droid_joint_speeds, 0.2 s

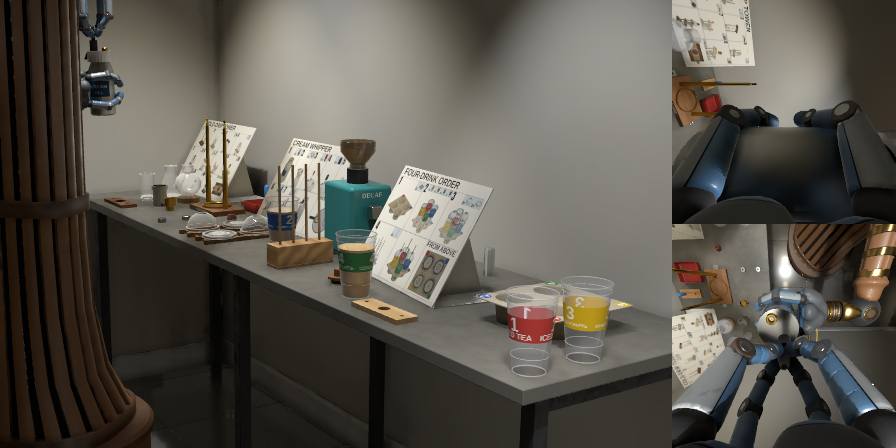R joints 20 104 -85 111 104 -90 4, 536 63 603, 1 0 -100, 3 100 0, 11, tips 0 -15 178, 15 0 178, 0 16 178, -16 0 178. L joints 76 -45 -47 128 59 -87 139, 568 1 422, 70 -71 1, 50 50 71, 39, tips 0 32 174, 25 2 173, -3 -26 173, -25 -2 172. Torso joints 549. Base. Camera -2407 -1308 604, 96 19 -19, 20 -98 1

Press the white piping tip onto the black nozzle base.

[0.00, -0.02, -0.02, 0.01, -0.03, 0.01, 0.01, 1.00, 0.000, 0.000, 0.000, 0.000, 0.000, 0.000, 0.000, 0.000, 0.000, 0.000, 0.000, 0.000, 0.00, 0.00, 0.00, 0.00, 0.00, 0.00, 0.00, 0.88, 0.000, 0.000, 0.000, 0.000, 0.000, 0.000, 0.000, 0.000, 0.000, 0.000, 0.000, 0.000, 0.000, 0.000, 0.000, 0.00]
